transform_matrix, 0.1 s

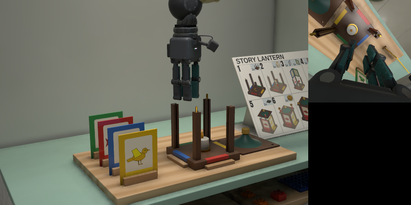R 677 24 216, 0 0 -100, -12 99 0, 30. Camera 73 886 430, 62 -75 -22, -77 -63 -3
matrix: -0.993 -0.119 -0.002 0.677 -0.119 0.993 0.003 0.024 0.002 0.004 -1.000 0.216; gripper: 0.030

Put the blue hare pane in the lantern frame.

matrix: -0.896 -0.443 -0.003 0.703 -0.443 0.896 0.003 0.074 0.002 0.004 -1.000 0.219
